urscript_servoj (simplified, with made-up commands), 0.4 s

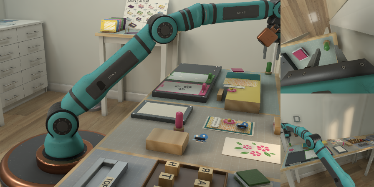R joints -83 44 43 0 93 121, 189 984 85, 0 0 -100, 62 78 0, 46. Base. Camera 1437 -98 422, -90 30 -32, 32 95 0
servoj([-1.4423, 0.7644, 0.7475, -0.0062, 1.6263, 2.1114])
rq_move(149)
set_base([0.000, 0.000, 0.0000])

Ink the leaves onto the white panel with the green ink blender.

servoj([-1.4381, 0.7426, 0.8412, -0.0058, 1.5547, 2.1061])
set_base([0.000, 0.000, -0.0002])
